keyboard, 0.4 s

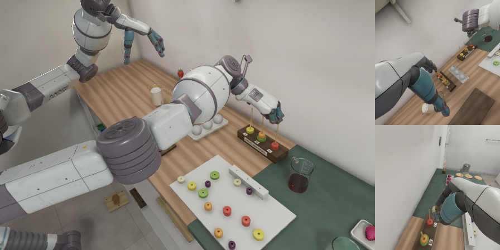R 250 555 734, 39 89 24, 54 -1 -84, 9, tips 22 38 153, 24 78 154, 9 56 78. L -214 358 955, 0 100 0, -95 0 -32, 119, tips 22 14 152, 30 -130 154, 6 -130 154. Base. Camera 756, -7 60 80, 99 11 0

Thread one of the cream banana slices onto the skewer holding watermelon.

R> d3 w2 x9 thumb -1 -11 4 index -2 11 5 middle 0 0 -1
